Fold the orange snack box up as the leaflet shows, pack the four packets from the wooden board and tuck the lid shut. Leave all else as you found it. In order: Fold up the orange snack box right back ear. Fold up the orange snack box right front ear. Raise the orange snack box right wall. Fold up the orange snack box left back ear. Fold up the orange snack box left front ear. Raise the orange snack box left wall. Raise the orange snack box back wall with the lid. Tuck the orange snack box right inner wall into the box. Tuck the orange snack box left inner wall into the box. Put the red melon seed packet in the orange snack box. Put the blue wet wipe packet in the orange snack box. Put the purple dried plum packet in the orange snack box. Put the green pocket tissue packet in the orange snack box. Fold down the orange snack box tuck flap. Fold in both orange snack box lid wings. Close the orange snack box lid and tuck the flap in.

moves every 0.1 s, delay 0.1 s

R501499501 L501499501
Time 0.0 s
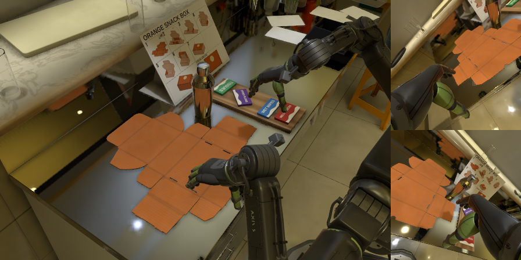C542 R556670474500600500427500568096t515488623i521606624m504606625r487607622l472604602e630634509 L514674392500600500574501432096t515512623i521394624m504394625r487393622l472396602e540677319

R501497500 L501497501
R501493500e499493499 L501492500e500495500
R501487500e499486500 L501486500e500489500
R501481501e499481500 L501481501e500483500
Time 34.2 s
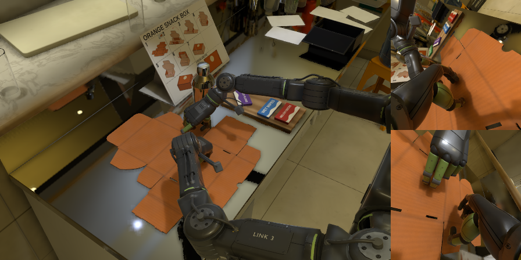C542 R501722493483598512417492444030t516516607i516578607m506544574r490541566l478539560e595663473 L502720457481597515444502417047t515484624i523422625m506422625r490460566l479461560e508665358

L499505486i502500500
L498505483t500499500i502499500m500501500
L496505480t500494499i501503499m500503499r500500499l500500499
L496505479t501488498i500508499m500506498r500500497l500500497
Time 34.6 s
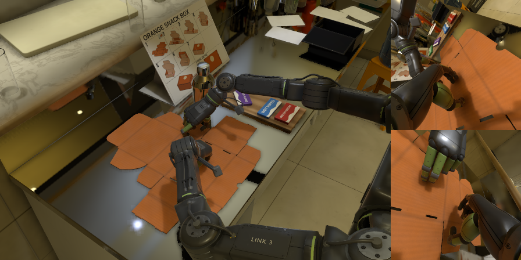C542 R501722493483598512417492444030t516516607i516578607m506544574r490541566l478539560e595663473 L501720453481597516444502417050t515484624i524415626m506422625r490460566l479461560e506665353

L496504480t501484497i499513499m500508498
L496504481t501489498m500505499r500500497l501500497
L496504482t499511502i501506501m500494502r500500502l500500502
L496504485r500500502l500500502
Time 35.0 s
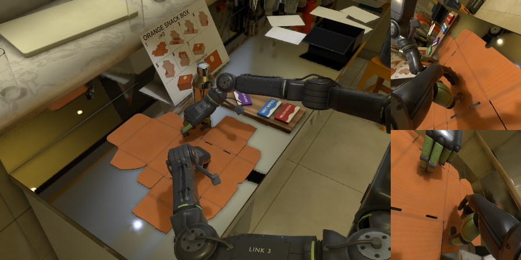C542 R501722493483598512417492444030t516516607i516578607m506544574r490541566l478539560e595663473 L500720446481597516444502417029t516469622i523420625m506430623r490460563l479461557e503666346

L497504488
L499505490i501506500m500498500r500500501l500500501
L499505492
Li501508499
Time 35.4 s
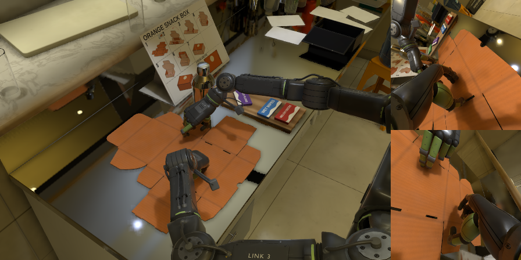C542 R501722493483598512417492444030t516516607i516578607m506544574r490541566l478539560e595663473 L499720442481597516444503417049t515483625i523418626m506422626r490460565l479461559e502666342

Li501508499
hold
Li501506499
R503497503503499503500 L500502497t501500500
R508495510507498508500 L500497497
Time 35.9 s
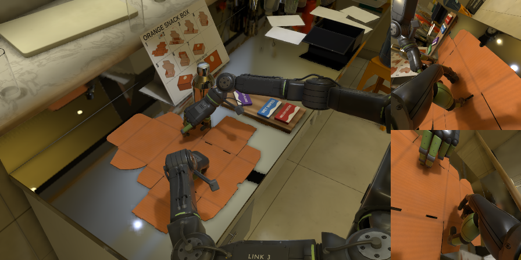C542 R501722493483598512417492444030t516516607i516578607m506544574r490541566l478539560e595663473 L499720442481597516444502417047t514484625i524422625m506422625r490460566l479461559e502666342

R513493516509498511500 L500491499
R514492517509498512500 L501485501i500500501
R512495516508499511500e524505509 L501481500i499496501e497488502
R510500513506499508500 L500479499
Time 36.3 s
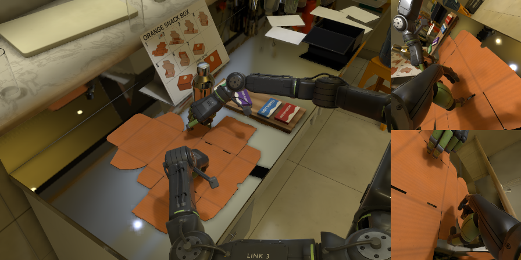C542 R505719500469592523421487441030t516516607i516578607m506544574r490541566l478539560e607667479 L499717442480597514444501417045t515484625i524427625m506422625r490460566l479461559e501664342

R508503511504499505500 L500483499
R506506509502500503500 L500492499i500498500
R505504507502501502500 Li500499500
R503501502
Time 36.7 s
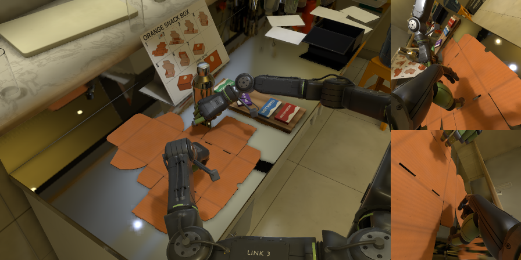C542 R508721506460587528422484439030t516516607i516578607m506544574r490541566l478539560e612669480 L499710442480597514444501417047t515484625i523423625m506422625r490460566l479461559e500660342

hold
hold
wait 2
R499498498
hold
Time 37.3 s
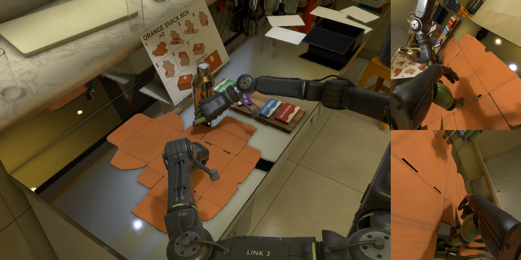C542 R508721507460587529422485439030t516516607i516578607m506544574r490541566l478539560e613669480 L499710442480597514444501417047t515484625i524422625m506422625r490460566l479461559e500660342

hold
hold
Lt500501500i500498500m500501500
Lt499507501i498491501m499511495
Lt499517501i495483501m499526480
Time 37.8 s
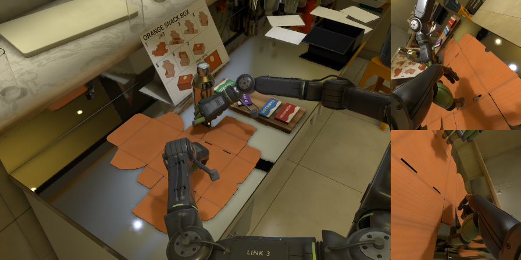C542 R508721506460587529422485439030t516516607i516578607m506544574r490541566l478539560e613669480 L499710442480597514444501417049t515485625i523420626m506425624r490460566l479461559e500660342

Lt500524499i495477499m500532460
Lt501521498i494483498m500520461
Li496489497m501509474
Lm501501488
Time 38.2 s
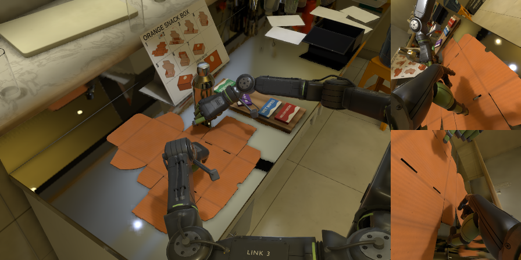C542 R508721506460587529422485439030t516516607i516578607m506544574r490541566l478539560e613669480 L499710442480597514444501417068t515509624i517397625m506455584r490460566l479461559e500660342

Li499498499m501501494
Lm500500496
hold
hold
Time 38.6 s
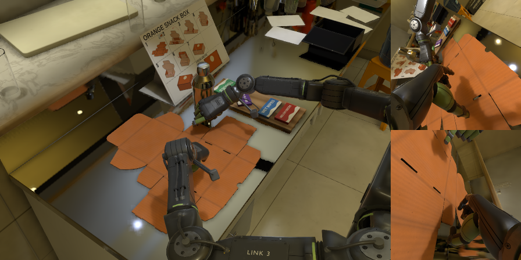C542 R508721506460587529422485439030t516516607i516578607m506544574r490541566l478539560e613669480 L499710442480597514444501417072t516512623i515394624m506456575r490460566l479461559e500660342

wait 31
R500501499
R500503498
R501504498
R501503499
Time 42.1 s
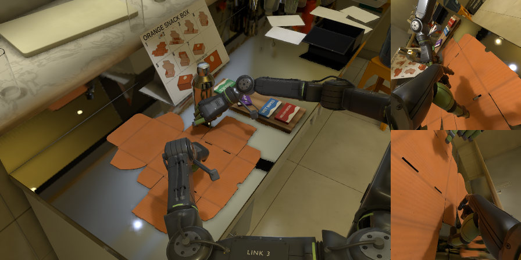C542 R508723506460587529422485439030t516516607i516578607m506544574r490541566l478539560e612670480 L499710442480597514444501417072t516512623i515394624m506456575r490460566l479461559e500660342

R500503499
R500503498
R501504498
R501504499
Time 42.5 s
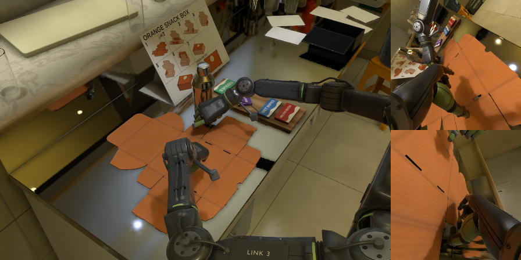C542 R508725506460587529422485439030t516516607i516578607m506544574r490541566l478539560e612671479 L499710442480597514444501417072t516512623i515394624m506456575r490460566l479461559e500660342

R500504499
R500504498
R501504498
R501498499
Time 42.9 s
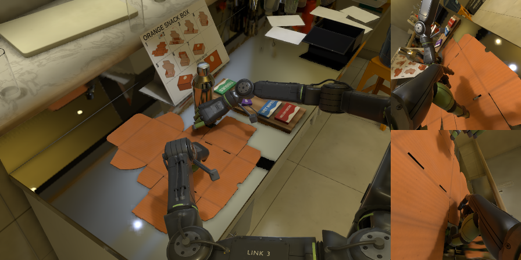C542 R508726506460587529422484439029t515516607i516578607m506544574r490541566l478539560e611672478 L499710442480597514444501417072t516512623i515394624m506456575r490460566l479461559e500660342

hold
hold
hold
hold
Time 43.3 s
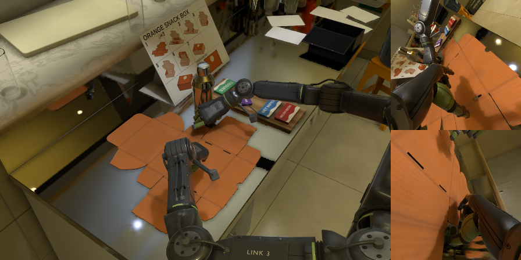C542 R508726506460587529422485439030t516516607i516578607m506544574r490541566l478539560e611672478 L498711442480597514444501417072t516512623i515394624m506456575r490460566l479461559e500660342

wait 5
R501499499
R501500498
R500501496500500501500
R500501495
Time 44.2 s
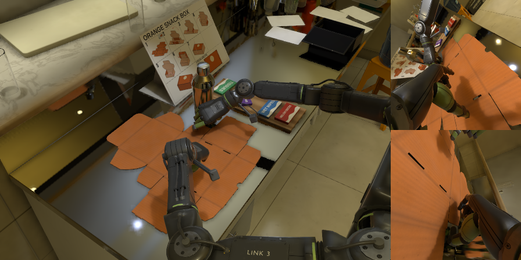C542 R508726506460587529422484439030t515516607i516578607m506544574r490541566l478539560e611672479 L499710442480597514444501417072t516512623i515394624m506456575r490460566l479461559e500660342

R499501494
R498501493t502500500
R497500490
R497501488t503500500
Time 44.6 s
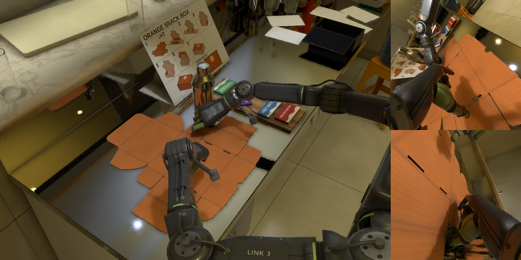C542 R507726504459586530422484439029t514516607i516578607m506544574r490541566l478539560e612672478 L499710442480597514444501417072t516512623i515394624m506456575r490460566l479461559e500660342

R496501487
R496500486t503499500
R495500485
R495500484t503499500
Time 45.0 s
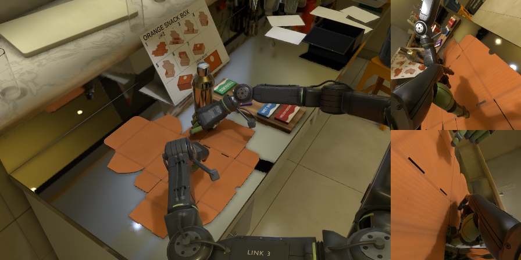C542 R505726500459586530422484439030t515516607i516578607m506544574r490541566l478539560e612672478 L499710442480597514444501417072t516512623i515394624m506456575r490460566l479461559e500660342

R495501484
R496501484
R496501484
R496500485t503500499
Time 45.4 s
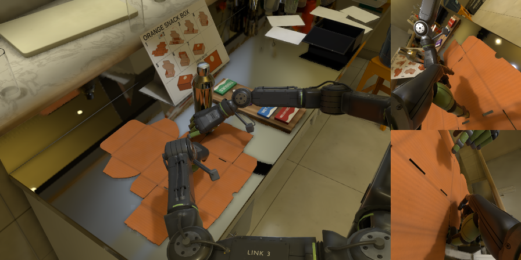C542 R503726494459586530422484439030t515516607i516578607m506544574r490541566l478539560e611673478 L499710442480597514444501417072t516512623i515394624m506456575r490460566l479461559e500660342

R496500487
R497501489
R498501491t502499500
R499500492
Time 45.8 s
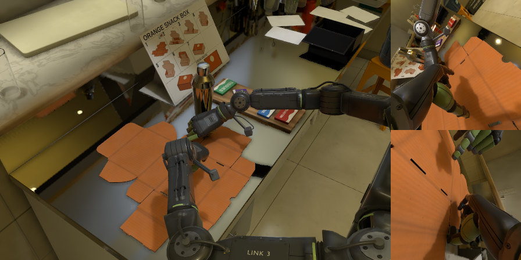C542 R501726490459586530422484439029t517517607i516578607m506544574r490541566l478539560e611673478 L499710442480597514444501417072t516512623i515394624m506456575r490460566l479461559e500660342

hold
hold
hold
hold
hold
Rt501499500
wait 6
Rt501500499
hold
hold
hold
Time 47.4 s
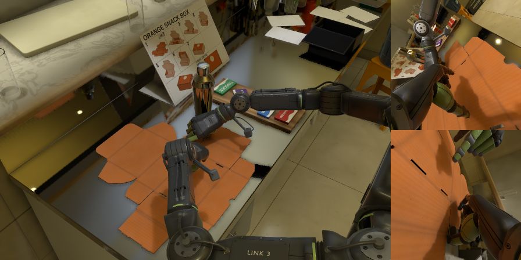C542 R501726488459586530422484439029t516516607i516578607m506544574r490541566l478539560e611673478 L499710442480597514444501417072t516512623i515394624m506456575r490460566l479461559e500660342

Rt500499500
R500500498
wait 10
R500499500499500499500 L499501500t500486502i500514502
R501497502 L497504500t500484500i500518498
R501495504499500499500 L496505501t500484497i500516496
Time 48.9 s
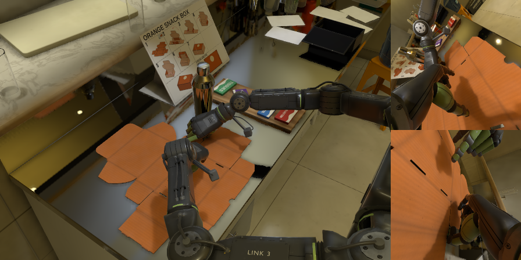C542 R501726489460587529422484439030t516516607i516578607m506544574r490541566l478539560e610672478 L498711442480597514444501417061t516505624i515402625m506456575r490460566l479461559e500660342

R501494504498500498500 L497504501t499489491i500513485
R500495503498500497500 L497503500t500488484i501510485
R499496502497501496500 L497504500t500492487i500503492
R498497502496501495500 L497505500i500502496
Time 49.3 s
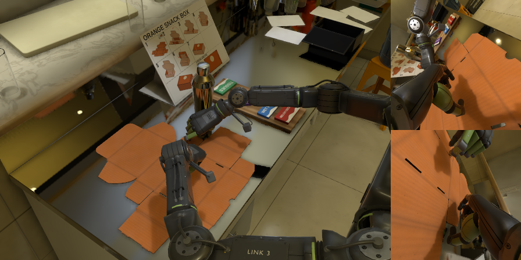C542 R501725491464589526421486440030t516516607i516578607m506544574r490541566l478539560e609671478 L496713442480597514444501417033t516487613i516422610m506456575r490460566l479461559e501661343

R498499502495501494500 L497505500500501500500t499499499i500501499m500500499
R497500501495501493500 L497505500t500496501i501506498m500500497r500499498l500500498
R497500502495501493500 L498505500t500499500i500501500m500500499r500499500l501500500
R497500502495501494500 L499505500t501494497i501504498m500500499r500500499l500500499
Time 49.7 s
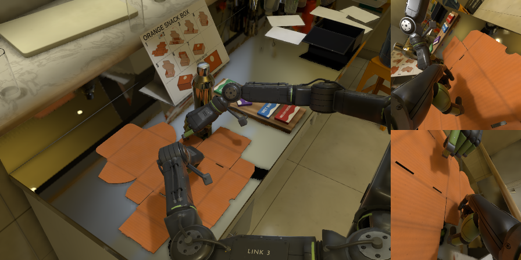C542 R500725492473594520419489443030t516516607i516578607m506544574r490541566l478539560e602669476 L495716443481597514443501418028t516483609i516424608m506456573r490460565l479461559e502663344

R497499501495501494500 L500505500t500501498i499498499m500500502r500500501l500500501
R499499499497501496500 L501505499t500502499i500498500
L501505499
L501506499
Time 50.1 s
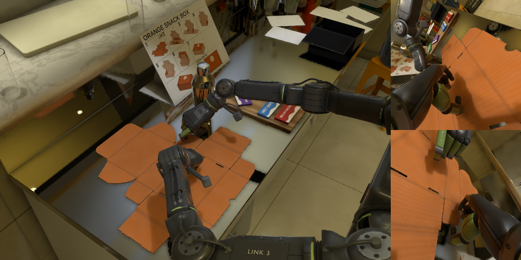C542 R499726492480597514417491444030t516516607i516578607m506544574r490541566l478539560e595666472 L494719443481597514443501418028t516483607i516423607m506456574r490459565l478461559e502664345

R501499500500500500500 L501506500
R501499499 L500506499
R501498498 L500505499
L501502499
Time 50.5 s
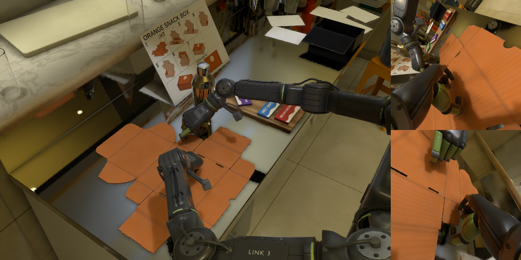C542 R499726492480597514417491444030t516516607i516578607m506544574r490541566l478539560e594666472 L494722443481597514443501418030t516484607i516423608m506456575r490459566l478461559e503666345

hold
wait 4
R502498500
hold
hold
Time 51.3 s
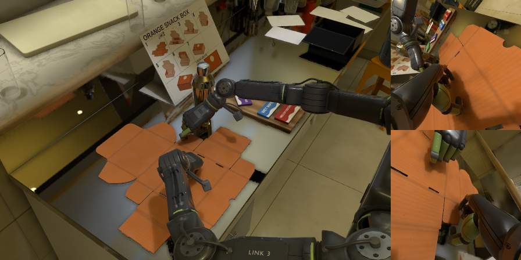C542 R499726493480597514417491444030t516516607i516578607m506544574r490541566l478539560e595666472 L494723443481597514443501418030t516484607i516423608m506456575r490459566l478461559e503666345

hold
L501501499
L501503499
L501505499
L501506499
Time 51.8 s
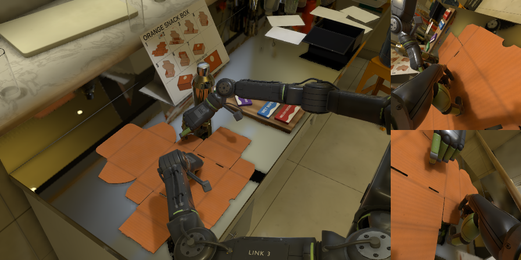C542 R499726493480597514417491444030t516516607i516578607m506544574r490541566l478539560e595666472 L494724443481597514443501418030t516484607i516423608m506456575r490459566l478461559e503667345

L500506499
L500508499
R501500499 L500511499
L501514499i499499500
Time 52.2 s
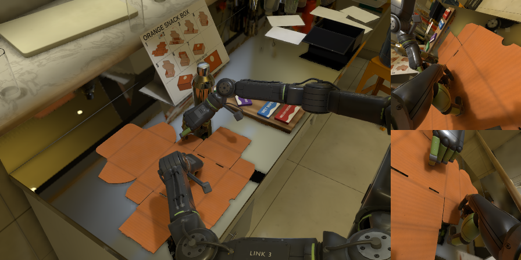C542 R500725492480597514417491444030t516516607i516578607m506544574r490541566l478539560e594666472 L494724443480597515443501418029t516484607i516423607m506456575r490459566l478461559e504668346

L501515499
hold
L501515499t501501501i500499501
hold
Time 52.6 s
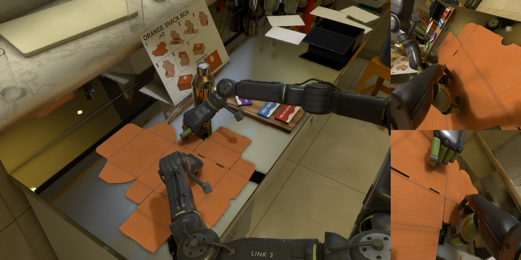C542 R500725492480597514417491444030t516516607i516578607m506544574r490541566l478539560e594666471 L494725443480597514443500418029t516483606i516422607m506456575r490459566l478461559e504668346

Lt501502501
L501516499i499500502
R500501501 L501518499
R499502501
R499503500
R499503500 L501519499t501502501
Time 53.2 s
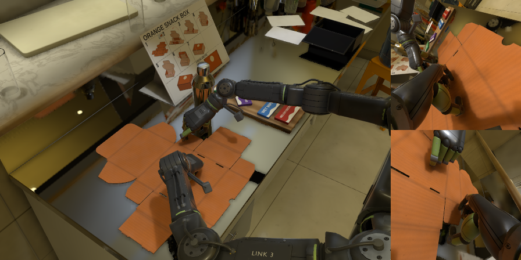C542 R500726492480597514417491444030t516516607i516578607m506544574r490541566l478539560e594666471 L494725443480597515443501418029t516484607i516423607m506456575r490459566l478461559e504668346

R498502499 Li499499502
R496502498
R495503497 Li499498502
R496503497
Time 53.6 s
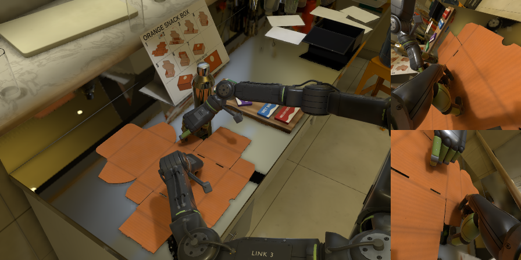C542 R499727491480597514417491444030t516516607i516578607m506544574r490541566l478539560e593667470 L494724443480597515443500418030t516484607i516423607m506456575r490459566l478461559e504668347

R496502498
R496502498t500501500
R497503498 Li499497502
hold
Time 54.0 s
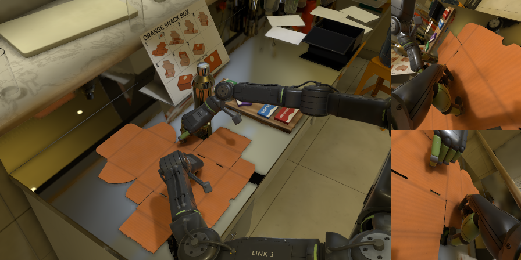C542 R498727490480597515417491444031t516515607i516578607m506544574r490541566l478539560e592667469 L494724443480597515443500418030t516484607i516423607m506456575r490459566l478461559e504668347

hold
R497497499t500502499
R496493498 Li499496502
R496490497
R496489496 L500520498
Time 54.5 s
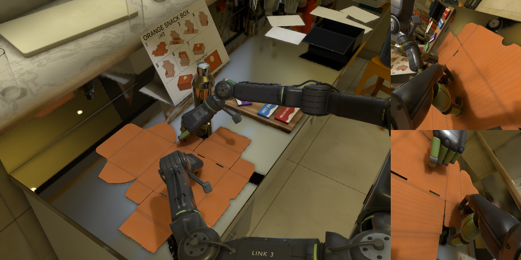C542 R498726490480597515417492444031t516515608i516578607m506544574r490541566l478539560e592666470 L494724443480597514443500418030t516484607i516423607m506456575r490459566l478461559e504668347

R495489495
R494489494t500503498 Li499495502
R493489493 Li499495503
R492488491
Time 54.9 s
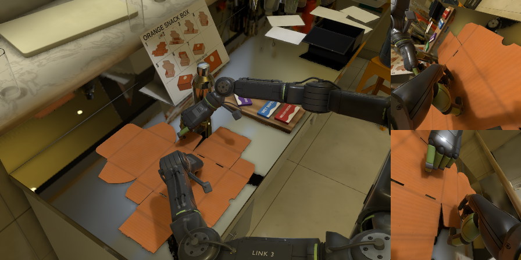C542 R498721489480597515417491444031t515515607i516578607m506544574r490541566l478539560e594665472 L494724443480597515443500418030t516484607i516423607m506456575r490459566l478461559e504668347

R491489489
R490490489t501503499
R490492489
R490493489t501501499
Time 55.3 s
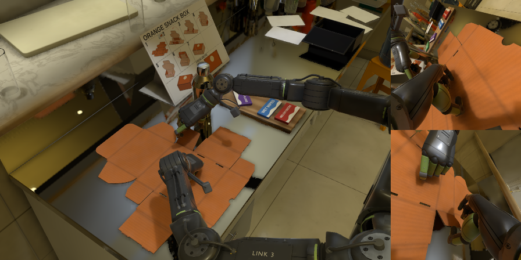C542 R495715486480597515417491444029t515517606i516578607m506544574r490541566l478539560e593663472 L494724443480597515443501418029t516484607i516423607m506456575r490459566l478461559e504668346

R490496488 Li499494502
R490497488t501500500
R490498489t501499500
R490499489t501498500 Li499495503
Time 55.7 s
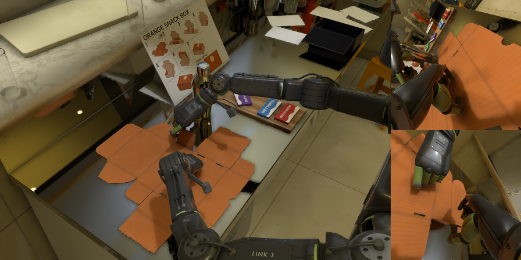C542 R492712481480597515417491444027t516519606i516578607m506544574r490541566l478539560e591661471 L494724443480597515443501418029t516483607i516422607m506456575r490459566l478461559e504668346

R490500489 Li499495503
R491500489
R491501490t500498500
R490502490499501500500 Lt501503502
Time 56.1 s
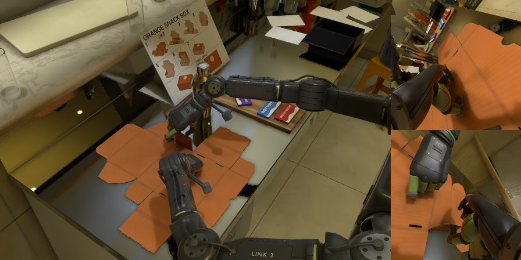C542 R488711476480597515417491444029t516517606i516578607m506544574r490541566l478539560e588661469 L494724443480597515443501418029t516483607i516422607m506456575r490459566l478461559e504668346

R489506491498506500500t500498500 L501520499
R489511494496512500500t500499500
R490515495495515500500e498503496
R491516496496516500500
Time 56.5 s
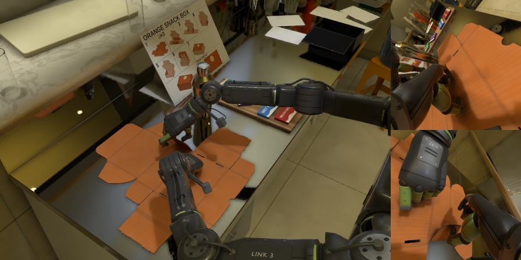C542 R484714472481597513413489453030t516516607i516578607m506544574r490541566l478539560e585662466 L494724443480597515443501418029t516483607i516422607m506456575r490459566l478461559e504668346

R491516497497516501500 Lt501504502
R492517498497515502500
R494518498497512502500
R496517499498510501500
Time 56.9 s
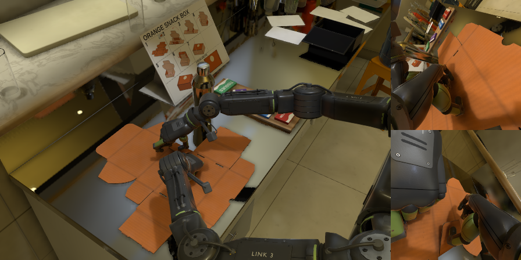C542 R480720470483598513404486475030t516515607i516578607m506544574r490541566l478539560e584664464 L494724443480597515443501418030t516484607i516422607m506456575r490459566l478461559e504668347

R497511500 Li499494503
R499501502t500500499
R504482506501495499500
R509461510502490499500
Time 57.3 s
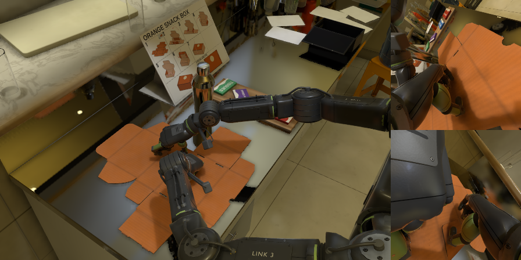C542 R479724469483598512402485484030t516516607i516578607m506544574r490541566l478539560e584665463 L494724443480597515443501418030t516484607i516423608m506456575r490459566l478461559e504668347

R515453512502488499500
R523458512502487498500t500499500e520480525
R536476511502487498500t500499500e531490528
R547494510501488498500t500499500e543500529
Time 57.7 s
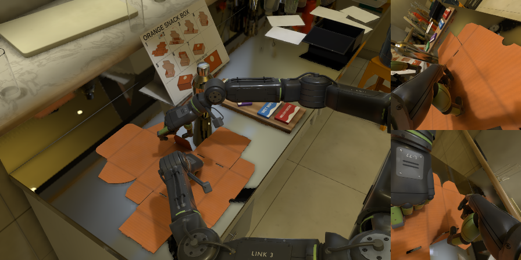C542 R486706473483598513406488468030t516516607i516578607m506544574r490541566l478539560e591658472 L494724443480597515443501418030t516484607i516422608m506456575r490459566l478461559e504668347

R552505509501489498500t500501500e547504526
R552508506501489498500t500501500e547505521
R551511498501491499500e547505517
R549515490501493499500e546505513
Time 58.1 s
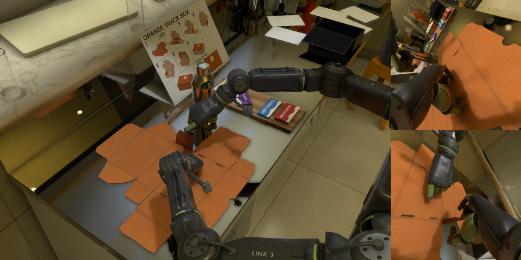C542 R510706476482598513414491451029t516516607i516578607m506544574r490541566l478539560e616659485 L494724443480597515443501418030t516484607i516422608m506456575r490459566l478461559e504668347

R547518484500496498500e543504509 Li499493502
R544519479499498498500e540503506 Lt501502501
R542520476500498499500t500499500
R540521477500498499500
